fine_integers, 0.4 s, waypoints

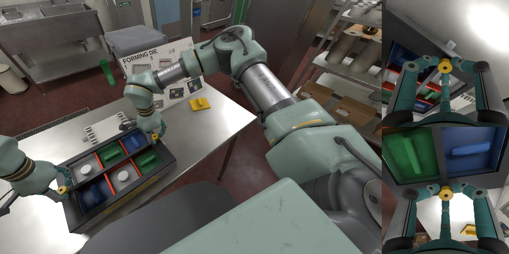R 499 -68 82, 0 0 -100, 90 -44 0, 30, tips 0 -22 147, 21 12 147, -20 12 147. L 427 267 83, 0 0 -100, 17 99 0, 30, tips 0 22 147, 20 -11 147, -21 -12 146. Base. Head -27 50. Camera 96 -33 595, 57 -29 -77, -45 -89 0
49878,-6802,8234,26631,16612,14,2963,0,-2157,14700,2083,1187,14715,-1958,1188,14706,42744,26736,8263,2633,31287,-24,2993,0,2209,14652,1993,-1131,14662,-2053,-1220,14626,0,0,0,-4642,8681

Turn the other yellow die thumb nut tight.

49878,-6802,8234,30964,5076,-76,1015,0,-1875,14678,1622,964,14619,-1639,947,14631,42830,26760,8325,14542,27878,-81,1099,0,1479,14384,1152,-682,14288,-1307,-722,14333,1,50,2,-4627,8681
